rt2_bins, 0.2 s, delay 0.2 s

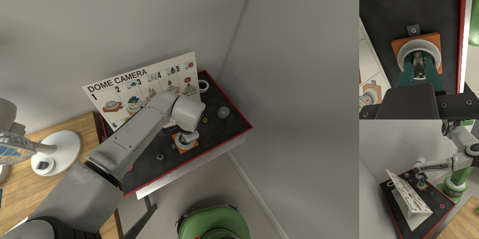R 657 126 59, 0 0 -100, -96 -27 0, 25. Base. Head -11 64. Camera 503 183 570, 43 -8 -90, -19 -98 0

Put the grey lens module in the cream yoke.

0 126 130 140 128 128 125 191 128 128 128 128 128
